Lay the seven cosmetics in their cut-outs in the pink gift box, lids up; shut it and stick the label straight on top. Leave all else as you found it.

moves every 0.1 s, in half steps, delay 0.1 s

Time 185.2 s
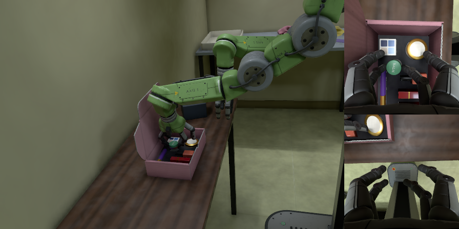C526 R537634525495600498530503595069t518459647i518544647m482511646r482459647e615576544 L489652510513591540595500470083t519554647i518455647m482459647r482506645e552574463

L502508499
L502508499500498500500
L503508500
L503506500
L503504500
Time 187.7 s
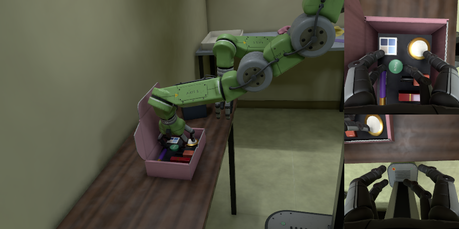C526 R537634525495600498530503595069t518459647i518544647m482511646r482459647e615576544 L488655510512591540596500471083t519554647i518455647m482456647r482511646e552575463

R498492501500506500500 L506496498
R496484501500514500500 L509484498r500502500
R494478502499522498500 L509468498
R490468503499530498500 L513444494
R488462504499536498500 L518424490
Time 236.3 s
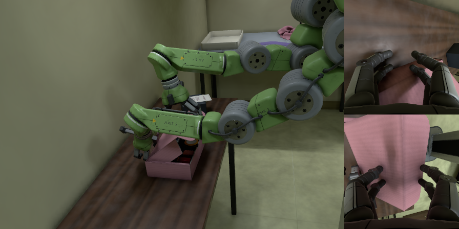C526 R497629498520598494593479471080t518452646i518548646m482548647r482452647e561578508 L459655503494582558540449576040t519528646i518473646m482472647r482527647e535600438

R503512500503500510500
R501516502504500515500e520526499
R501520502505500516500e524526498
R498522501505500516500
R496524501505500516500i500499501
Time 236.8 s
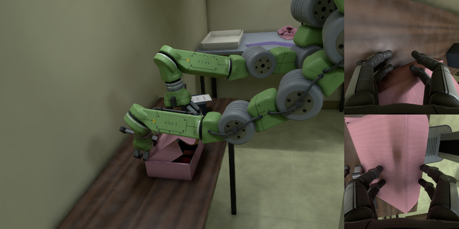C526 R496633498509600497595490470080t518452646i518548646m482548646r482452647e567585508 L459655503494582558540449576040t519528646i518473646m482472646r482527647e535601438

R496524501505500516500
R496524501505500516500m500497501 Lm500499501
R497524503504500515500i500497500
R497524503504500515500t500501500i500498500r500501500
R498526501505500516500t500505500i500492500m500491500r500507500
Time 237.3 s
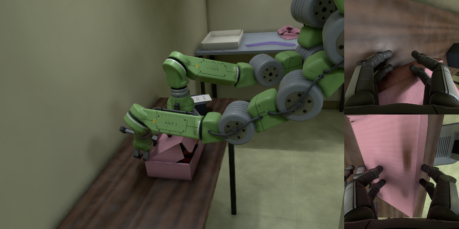C526 R495639498497600501595504470081t518452646i518550647m482550647r482452647e572593508 L459655503494582558540449576040t519528646i518473646m482471647r482527646e535601438

R500526500505500519500t500506500i500490500m500489500r500510500 Lm500501500r500502500
R507524499504500515500m500488500r500508500
R513524497m500491500
R515522496499500493500 Lm500501500
R515520496494500477500i500496500m500495500r500507500
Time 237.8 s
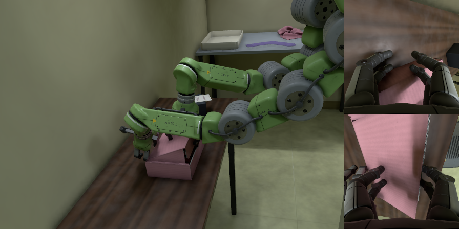C526 R495643498485599504594516471074t518455646i518545647m482546647r482454646e579598508 L459655503494582558540449576040t519528646i518473646m482472647r482528646e535601438

R513516497491500466500t500502500i500498500m500497500r500506500 Lr500502501
R509514498489500465500t500501500i500499500m500498500r500505500
R509514498492500471500t501500500i500501500m500499500r500505501
R509510498494500479500t500499500m500500499r500505501
R507506499497500487500t500499500i500500499r500505501
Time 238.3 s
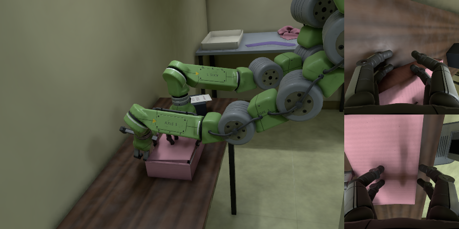C526 R497646497507600498595493470074t519455646i518545647m482545647r482450646e569592508 L459655503494582558540449576040t519528646i518473646m482472647r482529647e535601438

Rt500498500i500502500m500503500r500503501 Lr500500499
Rt500498500
R506506501499500496500i500502500r500504501
Rr500505501 Lr500499500
hold
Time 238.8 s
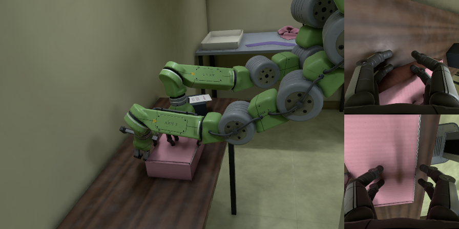C526 R497646497509599497595490470078t519453646i518547647m482547647r482449646e568592508 L459655503494582558540449576040t519528646i518473646m482472647r482528646e535601438

R504504499r500506501 L500496500
R506496498 L499494498
R507482499r500507501 L492488496
R504462499 L485478494
R502446499r500499500 L483462488
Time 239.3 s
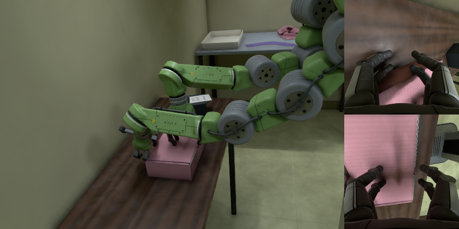C526 R498643497511599497595489470079t519453646i518547647m482547647r482455647e568589508 L458653502494581558540449576040t519528646i518473646m482472647r482528647e533599438

R502444499r500497499 L485446476
R503452500 L486436470
R503466500 L490440472
R503480500 L494456479
L496470488
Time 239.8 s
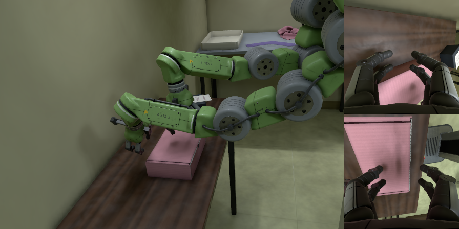C526 R498632497511599497595488470079t519452647i518547647m482547647r482453646e567583508 L454640497494581558540449576040t519528646i518473646m482472647r482528647e531595436

L498482494
hold
hold
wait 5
L501498502
hold
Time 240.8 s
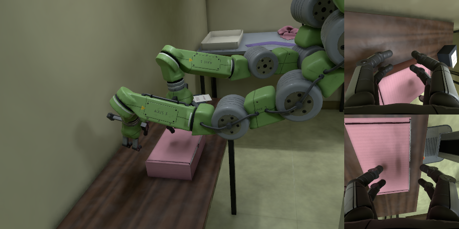C526 R498632497511599497595488470079t519452646i518547647m482547647r482453646e567583508 L453637496494582558540449576040t519528646i518473646m482472647r482528647e530594436

hold
hold
R505498509
R510500522
R521500545
R527502565
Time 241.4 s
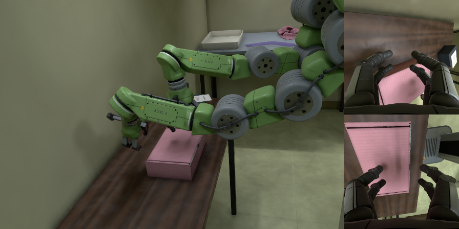C526 R499632502511599497595488470079t519452646i518547647m482547647r482453646e569583510 L453637496494581558540449576040t519528646i518473646m482472647r482528647e530594436

R535502585
R539504599
R543502607e532508533 Le496496501
R544502608e526514533 Le496494501
R544504608e522514531
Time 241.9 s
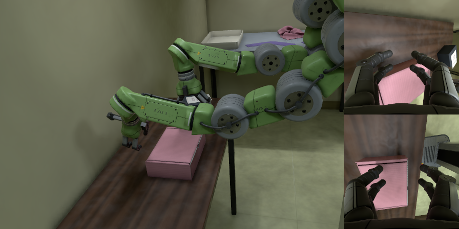C526 R509633527511599496595489470079t519452646i518547647m482547647r482453646e578585518 L453637496494582558540449576040t519528646i518473646m482472647r482528647e530594436

R544504608e520512530 Le497496500
R543504607e515506531
R543502604e510508531 Le497494500
R539502592
R532502574
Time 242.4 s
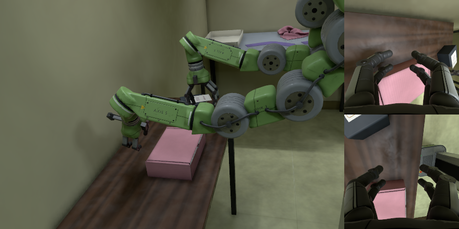C526 R520634554511599496595488470079t519452647i518547647m482547647r482453646e582587526 L453637496494582558540449576040t519528646i518473646m482472647r482528647e530593436

R522500552
R514500533
R507498515
hold
hold
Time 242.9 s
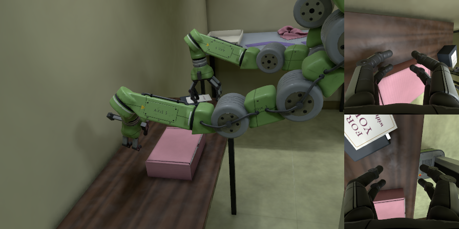C526 R523634562511599496595488470079t519452647i518547647m482547647r482453646e583587528 L453637496494582558540449576040t519528646i518473646m482472647r482528647e530593436

hold
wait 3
R502498496
hold
hold
hold
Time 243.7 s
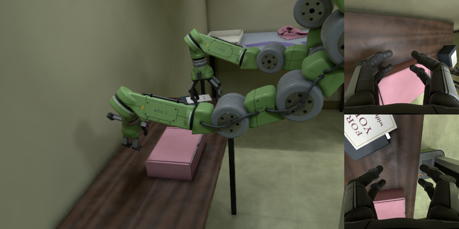C526 R523634562511599497595488470079t519452646i518547647m482547647r482453646e583587528 L453637496494582558540449576040t519528646i518473646m482472647r482528647e530593436

B500498500
B500493499
B500485498
B500476497
B499467497
B499459496
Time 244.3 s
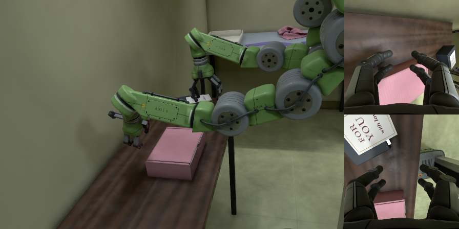C526 R524634568511599497595488470079t519452647i518547647m482547647r482453646e585587537 L454637503494581558541449576040t519528646i518473646m482472647r482528647e532593445

B499453494
L504498502 B499448493
B499443493
B499439493
B499436493
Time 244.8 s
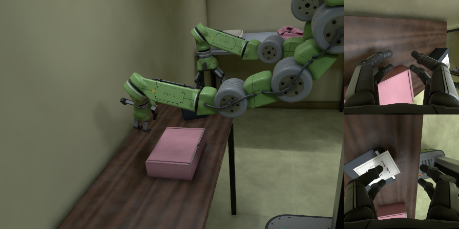C526 R533634597511599497594488468079t519452646i518547647m482547647r482453646e593587565 L461637532496581558542449575040t519528646i518473646m482472647r482528647e538594474

B499435492
B499434492
B499434492
B499435493
B499439493
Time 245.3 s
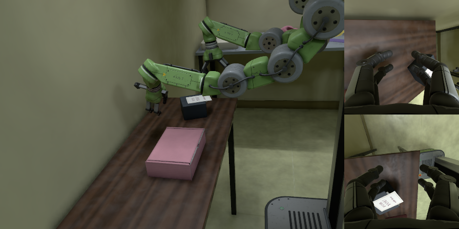C526 R544634632511599496593488465079t519452646i518547647m482547647r482453646e603587599 L471637570497582558544449574040t519528646i518473646m482472647r482528647e545594510

B499443493
B499447494
B499453495
R502498496 B499460495
B500467496
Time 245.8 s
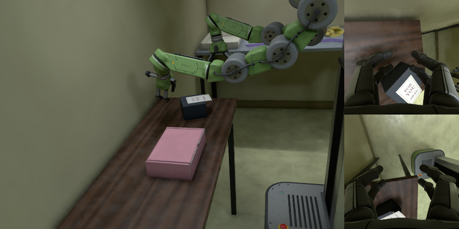C526 R554634661511599496592488463079t519452647i518547647m482547647r482453646e612587624 L479637601498582558546449573040t519528646i518473646m482472647r482528647e552594537

B500475497
B500483498
B500491499
hold
hold
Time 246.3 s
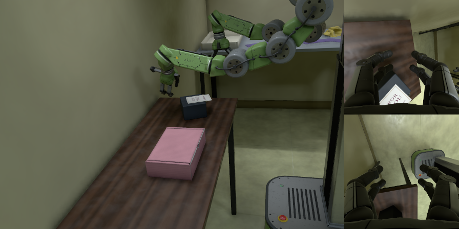C526 R558634672511599496592488462079t519452646i518547647m482547647r482453646e614587632 L482637612499582558547449573040t519528646i518473646m482472647r482528647e554594545

hold
hold
hold
hold
hold
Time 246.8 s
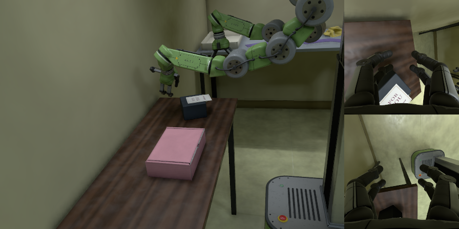C526 R557634671511599496592488462079t519452647i518547647m482547647r482453646e614587632 L482637611499582558547449572040t519528646i518473646m482472647r482528647e554594545

hold
hold
L505498496500500503500t500497500i500504500m500504500r500496500
L510498497498502507500t500498500m500504499r500496499
L519496495494504512500t500494499i500509498m500510498r500491498
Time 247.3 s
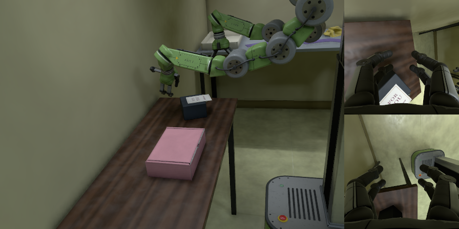C526 R557634671511599496592488462079t519452646i518547647m482547647r482453646e614587632 L482637611498582558547450573037t519527646i518474646m482474647r482526646e555595545

L525496493491506518500t500498500i500501500m500501500r500499500
L534496491488508523500t500497499i500504499m500505499r500496499
L540494488484510528500t500500501i500497501m500497501r500503501
L545494489481512531500r500502501
L545494489481512531500
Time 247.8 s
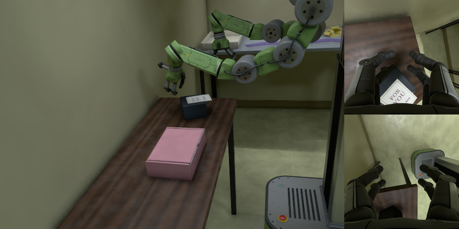C526 R557634671511599496592488462079t519452646i518547647m482547647r482453646e614587632 L490636609485586549560468573029t519523646i518478646m482479646r482522646e568604544

L545494489480512529500
L546494486478512530500
L547494488478512530500
L547496488477514532500
L545494489476514530500
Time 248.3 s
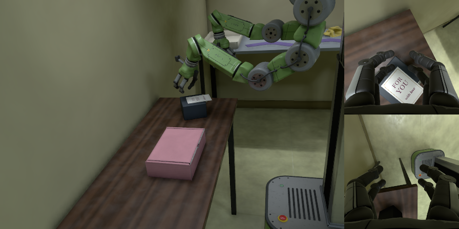C526 R557634671511599496592488462079t519452647i518547647m482547647r482453646e614587632 L501635606465587536573500569032t519524647i518476646m482477647r482524647e583612542

L544494487474512529500
L544496487476510527500
L547496488474512529500
L547496488473512527500
L547496488473510527500
